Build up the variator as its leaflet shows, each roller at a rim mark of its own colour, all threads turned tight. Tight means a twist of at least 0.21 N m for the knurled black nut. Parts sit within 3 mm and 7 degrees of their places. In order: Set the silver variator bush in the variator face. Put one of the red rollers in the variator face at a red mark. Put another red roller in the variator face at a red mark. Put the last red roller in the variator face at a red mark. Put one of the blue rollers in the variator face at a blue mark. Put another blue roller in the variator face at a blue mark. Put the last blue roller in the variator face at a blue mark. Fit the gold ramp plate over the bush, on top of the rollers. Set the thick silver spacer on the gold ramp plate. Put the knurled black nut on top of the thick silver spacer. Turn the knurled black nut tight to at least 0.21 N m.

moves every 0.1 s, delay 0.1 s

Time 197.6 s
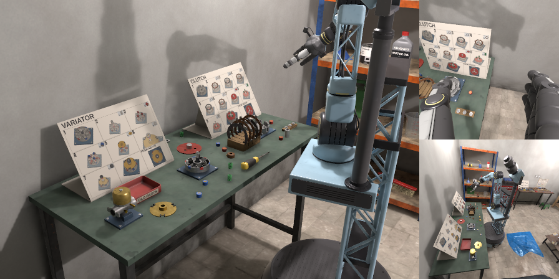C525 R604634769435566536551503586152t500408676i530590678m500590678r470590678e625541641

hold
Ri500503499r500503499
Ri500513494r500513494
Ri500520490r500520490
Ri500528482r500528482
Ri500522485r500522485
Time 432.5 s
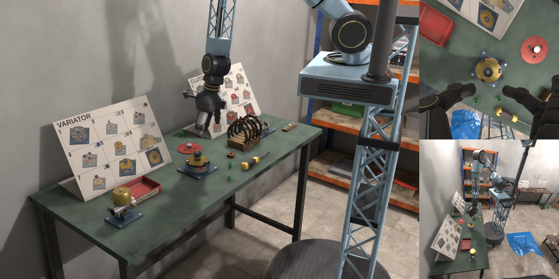C525 R492668628480598501524503597051t500462660i530624657m500536662r470625657e528489643

R509483500499500510500e517495542
R511478501500500513500e519492536
R511478499500500513500e518493529
R509481499499500511500e515495525
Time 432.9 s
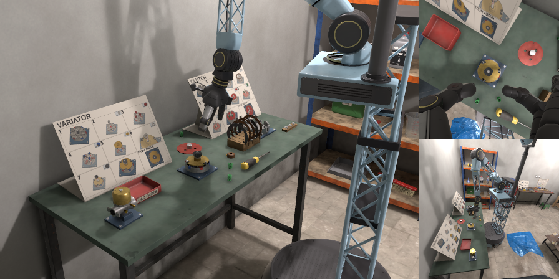C525 R495662628468595501523507597051t500462660i530624657m500536662r470625657e535486658

R506489500499500507500e509498517
R503495500e503500509
R501500500
hold
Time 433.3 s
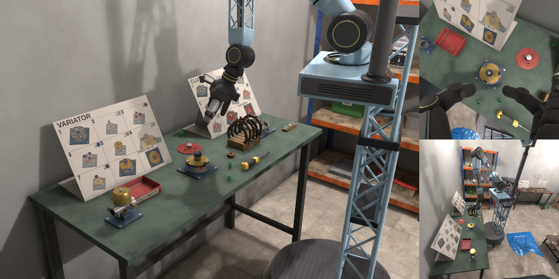C525 R497656628458591501523510597051t500462660i530624657m500536662r470625657e539485665

hold
hold
hold
hold
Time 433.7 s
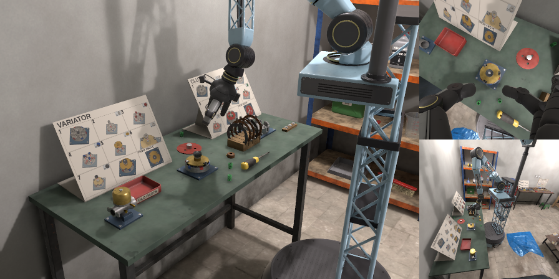C525 R497656628458591501523510597051t500462660i530624657m500536662r470625657e539485665

hold
hold
hold
hold
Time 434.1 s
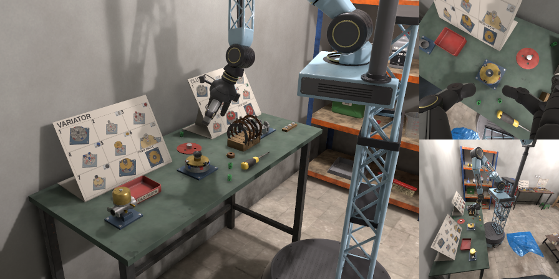C525 R497656628458591501523510597051t500462660i530624657m500536662r470625657e539485665

hold
hold
hold
hold
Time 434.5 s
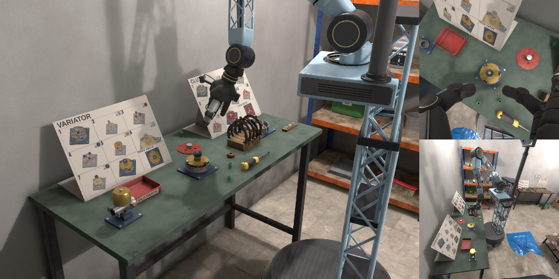C525 R497656628458591501523510597051t500462660i530624657m500536662r470625657e539485665

done
